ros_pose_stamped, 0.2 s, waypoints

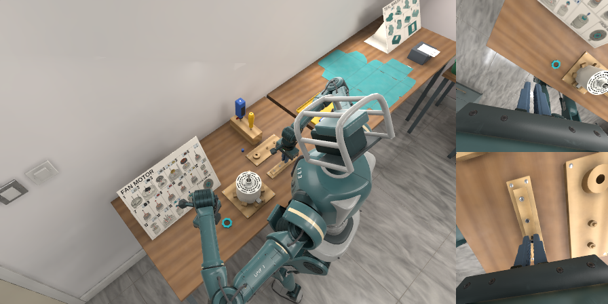R 282 -232 827, 0 0 -100, 97 -25 0, 8. L 321 331 1079, 0 0 -100, 10 -99 0, 9. Base. Camera -11 625 2147, 35 -46 -82, -83 -56 -4
right_pose: {position: {x: 0.2821, y: -0.2318, z: 0.8274}, orientation: {x: -0.792, y: -0.611, z: 0.001, w: 0.001}}
right_gripper: {position: 0.0078}
left_pose: {position: {x: 0.3209, y: 0.3314, z: 1.0789}, orientation: {x: 0.999, y: 0.051, z: -0.001, w: 0.002}}
left_gripper: {position: 0.0086}
base: {forward: 0.0000, left: 0.0000, turn_left: 0.000}

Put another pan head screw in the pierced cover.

right_pose: {position: {x: 0.2829, y: -0.2234, z: 0.8652}, orientation: {x: -0.756, y: -0.655, z: 0.001, w: 0.001}}
right_gripper: {position: 0.0000}
left_pose: {position: {x: 0.3209, y: 0.3317, z: 1.0792}, orientation: {x: 0.999, y: 0.051, z: -0.001, w: 0.002}}
left_gripper: {position: 0.0093}
base: {forward: -0.0001, left: -0.0001, turn_left: 0.000}
